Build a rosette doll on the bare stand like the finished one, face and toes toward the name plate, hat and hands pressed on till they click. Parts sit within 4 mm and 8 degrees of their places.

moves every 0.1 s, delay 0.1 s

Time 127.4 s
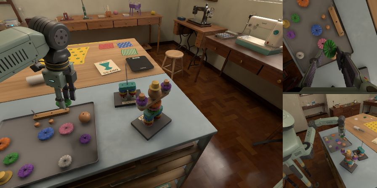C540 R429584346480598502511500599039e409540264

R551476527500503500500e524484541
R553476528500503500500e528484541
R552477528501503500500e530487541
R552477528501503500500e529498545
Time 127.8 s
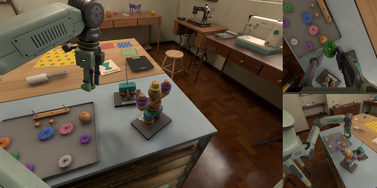C540 R455572359480598503516500599039e421533282

R552477528501503500500e533500546
R549480527500503500500e537496539
R545481524
R537484519501501500500
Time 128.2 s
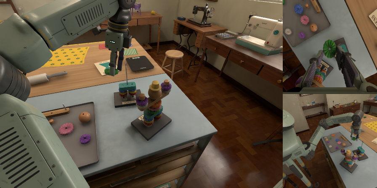C540 R473564369480598503520501598039e437532300

R526489513
R514494508
hold
hold
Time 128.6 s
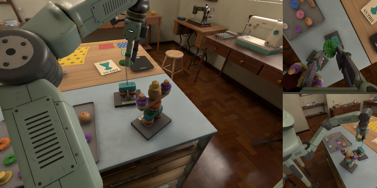C540 R483560374480598504520500598039e444530304

hold
R500500500
hold
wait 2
R498501512
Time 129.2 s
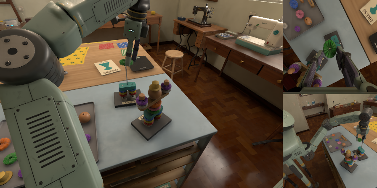C540 R483560374480598504520500598039e444530304

R495502522
R495504524
R496504517
R498505509
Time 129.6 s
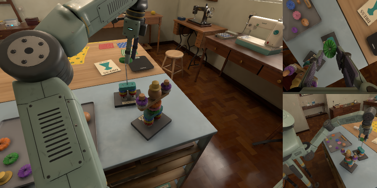C540 R482561382480598504520500598039e449532309

R499507503
R500511500
R500515500
R500522500
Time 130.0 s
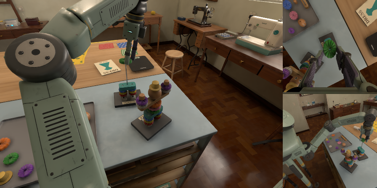C540 R481564384480598505520500598040e447534309

R499528501
R499527500499500499490
R500526499500500500490
R500528500500500500500
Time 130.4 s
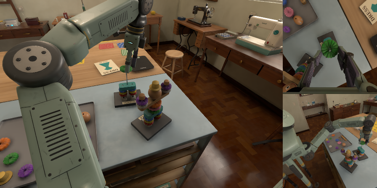C540 R481576384480598504520500598050e443538309

R500527500
R500527500
R500526500
R500521500
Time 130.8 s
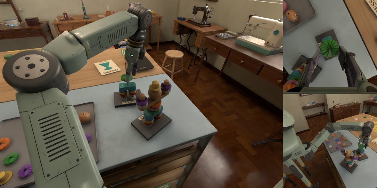C540 R481588384480598504520500598054e440543310

R500515500
R500508500
hold
hold
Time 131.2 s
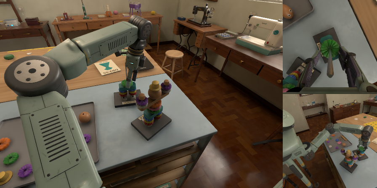C540 R481593384480598504520500598055e439545310

R500500500500500500510
hold
hold
hold
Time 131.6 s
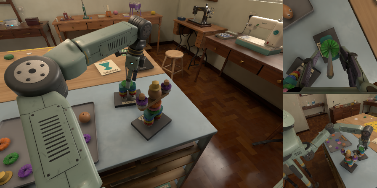C540 R481593384480598504520500598065e439545310

R501497500
R501485500
R500470500e506491499
R500453500
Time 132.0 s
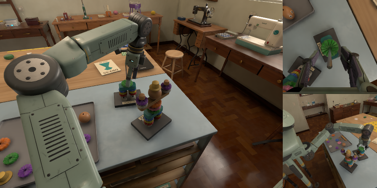C540 R481587384480598504520500598065e440543310

R499443499
R494441495500500499500
R486448489
R472464480499500498500
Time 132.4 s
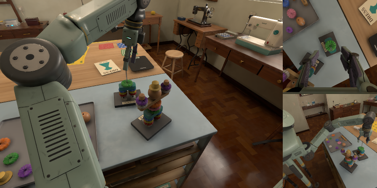C540 R477561380482598504520500598065e444533307

R462482471499500497500
R455501466499500497500
R452513463499500497500e452510461
R452523463499500496500
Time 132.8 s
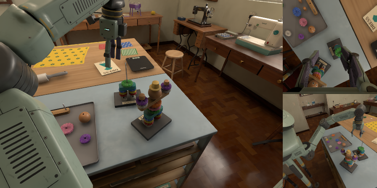C540 R461561368486599503521500598065e428533292

R453528464498500496500
R455533465498500496500
R457535467498500496500
R459537468499500496500
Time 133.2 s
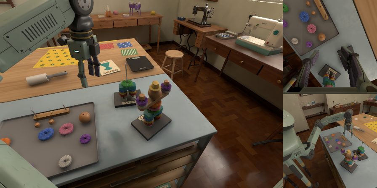C540 R441574353492600502521500598065e411542274

R461539469499500496500e473532461
R463541471499500496500e481522459
R464542472498500496500e487514458
R468539475e489517464
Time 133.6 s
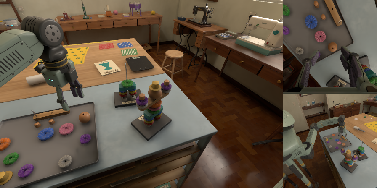C540 R425591340498600501521500598065e402552255

R472536478499500498500
R482528486
R489520492
R496510497
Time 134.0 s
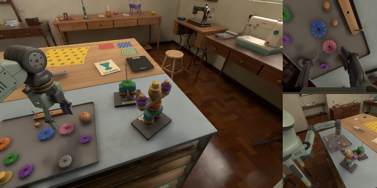C540 R416604333500600500521500598065e399560246

hold
hold
hold
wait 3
R500509500
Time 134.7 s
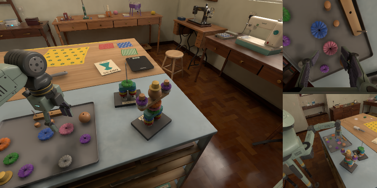C540 R416605333500600500521500598065e399560246

R501518500
R501522500
R500519500
R500516500
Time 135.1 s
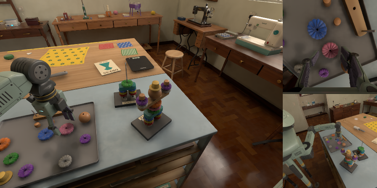C540 R416613333500600500521500598065e398564245

R500512500
hold
hold
hold
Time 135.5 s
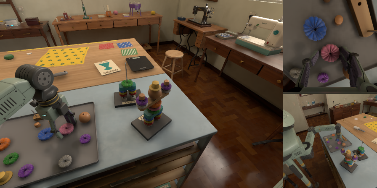C540 R416616333500600500521500598065e398565245

hold
R500500500500500500472
hold
hold
hold
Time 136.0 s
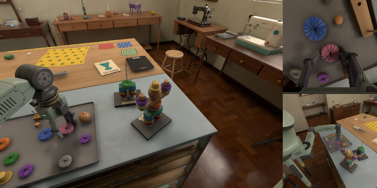C540 R416616333500600500521500598057e398565245

hold
hold
R500498500
R501485500
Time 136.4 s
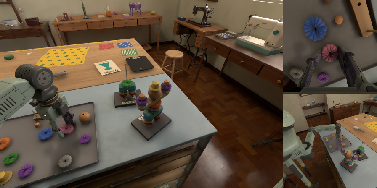C540 R416616333500600500521500598047e398565245

R502468502
R510453507
R519444513
R527443518e511472527
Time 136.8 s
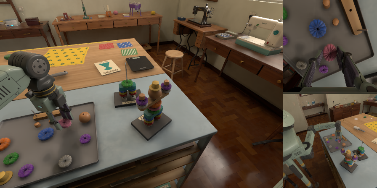C540 R419601335500600500521500598041e400555250

R532444522500500500494
R534448523
R536450525
R540455527
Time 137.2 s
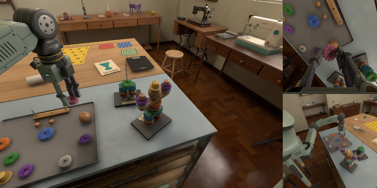C540 R433577344500600500521500598040e408542265

R545461530
R548471533
R552478536
R553487537
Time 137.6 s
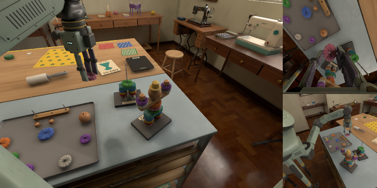C540 R453561358500600499521501598039e422532283

R554493537e537496544
R550500534
R544504531
R533505523
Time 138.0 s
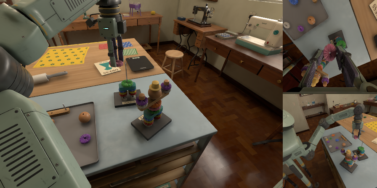C540 R475559373499600499521501598039e438531300

R522505515
R510504508
hold
hold
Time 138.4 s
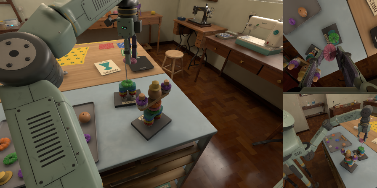C540 R483560378499600500521500598039e443532305

hold
hold
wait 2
R492501509
R485503517
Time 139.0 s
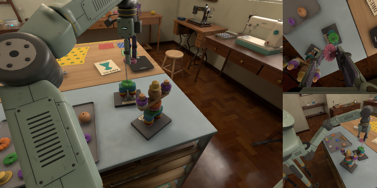C540 R482560380500600500521500598039e443532305

R486505516
R491505509
R496505504
R498508502
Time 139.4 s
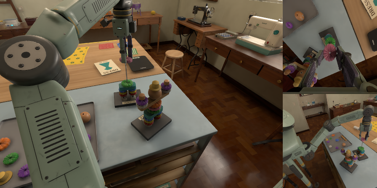C540 R478562384500600500521500598039e444534307

R499514501
R500519500
R500525500
R500527500500499500490
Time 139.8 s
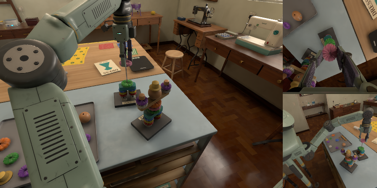C540 R478569384500600500521500598045e441537307

R500528499500500500490
R500528500
R500528500
R500527500
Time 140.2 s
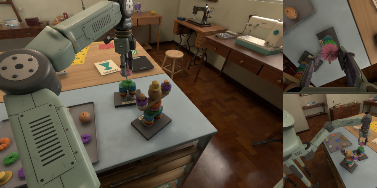C540 R478581384499600500521500598052e436542307

R500521500
R500515500
R500507500
R500502500
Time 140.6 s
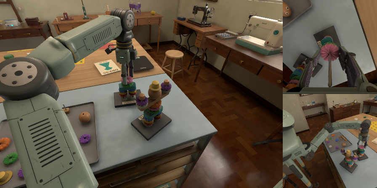C540 R477589384499600500521500598055e434544307

hold
hold
R500500500500500500510
hold
hold
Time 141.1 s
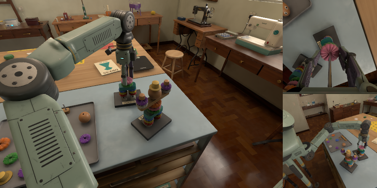C540 R477589384500600500521500598061e434544307

hold
R500492500
R500478500
R498468500
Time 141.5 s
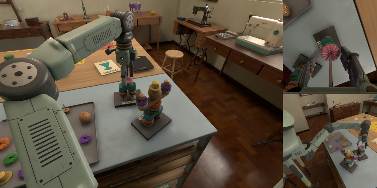C540 R477587384500600500521500598066e436543307

R492467500500501500500
R476475501500507500500
R457486501500516500500
R443495501500523500500
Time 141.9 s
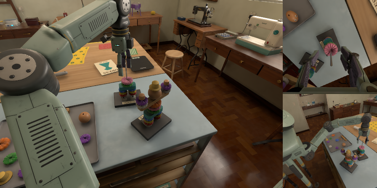C540 R471575385500600500528500596065e435539305

R436502501500528500500
R436508502500530500500
R436511502500532501500
R436513500500534501500
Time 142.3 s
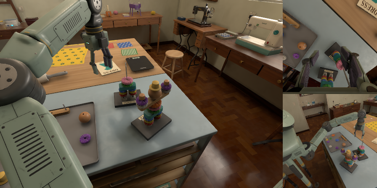C540 R444576385500600500564500577065e427544301

R437513496500535501500
R438514491500536500500
R440514485500536500500
R444514479500536501500
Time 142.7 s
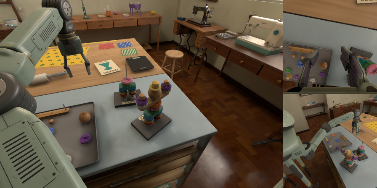C540 R417582383501600500594499535065e421550296

R446513473501537501500
R451513467501536501500
R454514461500536500500
R459514456499535500500
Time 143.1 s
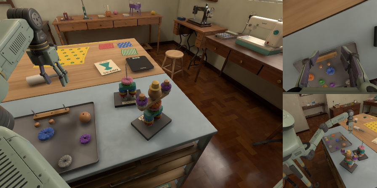C540 R394588370500600501598500481065e410554283

R463513451500535500500
R466513446500535500500e480504447
R470512445500533500500e484503448
R471513444499532500500e488506449
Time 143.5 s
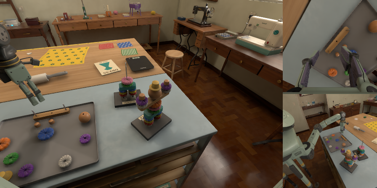C540 R378594348500600500576500435065e402556261

R471514445499531500500
R472515447499528500500
R475515452500523500500e498502458
R481515462500516500500e501497467
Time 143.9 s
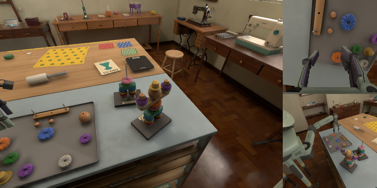C540 R366600325500600500542501409065e399559241

R488513475499508500500
R494509487
R497504495
R499501499500500500500
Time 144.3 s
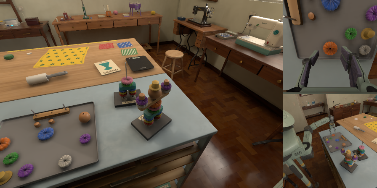C540 R362605315500600500532500405065e399560235

hold
hold
hold
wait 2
R500509500
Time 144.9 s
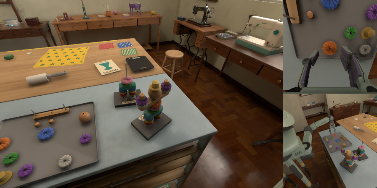C540 R361605315500600500531500405065e399560235

R500519500
R499523500
R499520500
R500516500
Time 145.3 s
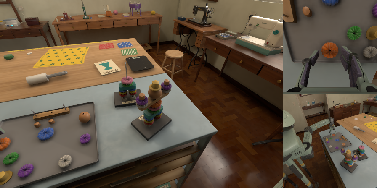C540 R361613315500600500531500405066e398564234

R500512500
R500506500
R500502500
hold
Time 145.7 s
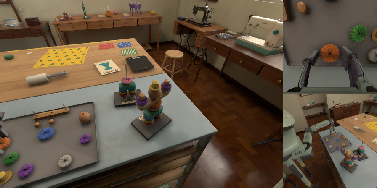C540 R361616315500600500531500405066e398565233

hold
R500500500500500500472
hold
hold
hold
